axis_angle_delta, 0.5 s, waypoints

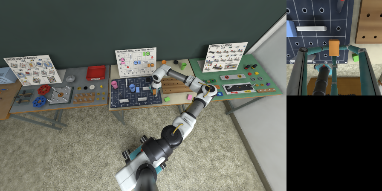R 426 -455 68, -1 0 -100, -87 -49 0, 35, tips 0 -26 198, 21 12 199, -17 10 198. Base. Head -36 62. Camera 63 -49 1031, 38 -27 -89, -59 -81 0

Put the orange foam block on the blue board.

position: 2.3 2.8 -2.0; rotation: 0.26 -0.80 0.55 0.4; gripper: 2.0; thumb: 0.0 1.0 -0.3; index: -1.1 -0.9 -0.4; middle: 0.7 -0.3 -0.2
base: 0.0 0.0 0.0
head: 0.1 0.0
